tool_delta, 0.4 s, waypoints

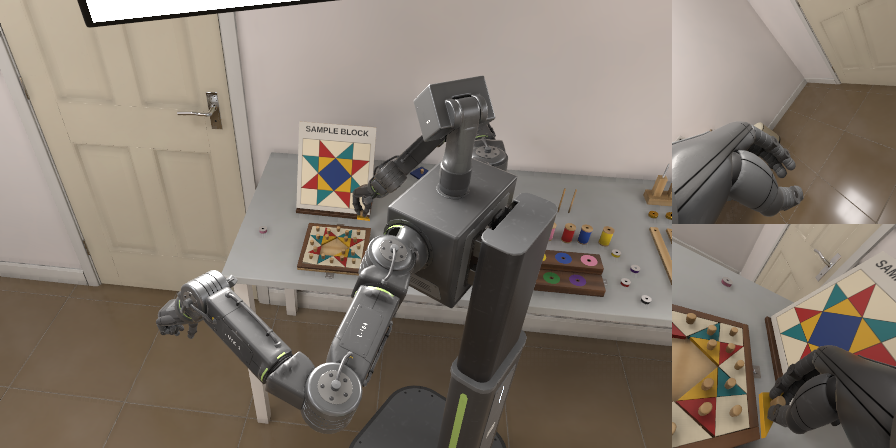R 70 1113 1360, 0 100 0, -66 1 76, 5, tips 12 30 105, 20 47 106, 5 47 105, -9 35 49, -18 35 44. L -324 952 776, 0 100 0, 89 1 -45, 17, tips 13 -25 104, 20 -54 105, 5 -54 105, -8 -33 56, -18 -33 50. Base. Camera 1200, -1 65 76, 100 1 0

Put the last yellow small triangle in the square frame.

R630503513500500491495t501508497i499495498m500496499r500500500l500499501 L499500501500500500500t500501500i500499500m500500500r500500500l500500500 B500500500
